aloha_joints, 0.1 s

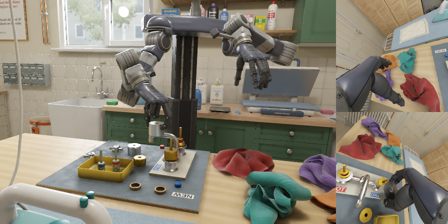R joints 59 37 -43 90 55 -90 -45, 494 -314 170, 0 -1 -100, 75 66 0, 46, tips 15 16 124, 24 77 125, 6 76 125, -10 42 57, -22 41 52. L joints 10 82 -73 86 45 -94 68, 546 -17 310, 0 0 -100, -100 0 0, 96, tips 15 12 123, 21 -106 124, 4 -106 125, -13 -107 122, -28 -104 102. Torso joints 720. Base. Camera 1223 -491 352, -94 28 -18, 28 96 3
[0.176, 1.429, -1.278, 1.509, 0.786, -1.632, 1.180, 1.00, 0.015, 0.012, 0.123, 0.021, -0.106, 0.124, 0.004, -0.106, 0.125, -0.013, -0.107, 0.122, -0.028, -0.104, 0.102, 1.029, 0.645, -0.748, 1.565, 0.953, -1.576, -0.780, 0.48, 0.015, 0.016, 0.124, 0.024, 0.077, 0.125, 0.006, 0.076, 0.125, -0.010, 0.042, 0.057, -0.022, 0.041, 0.052, 0.720, 0.000, 0.000, 0.000]

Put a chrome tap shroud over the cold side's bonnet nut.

[0.176, 1.429, -1.278, 1.510, 0.786, -1.633, 1.181, 1.00, 0.015, 0.012, 0.123, 0.021, -0.106, 0.124, 0.004, -0.106, 0.125, -0.013, -0.107, 0.122, -0.028, -0.104, 0.102, 0.925, 0.699, -0.757, 1.545, 0.946, -1.536, -0.675, 0.32, 0.016, 0.030, 0.122, 0.023, 0.069, 0.124, 0.006, 0.070, 0.123, -0.010, 0.042, 0.057, -0.021, 0.040, 0.052, 0.720, 0.000, 0.000, 0.000]
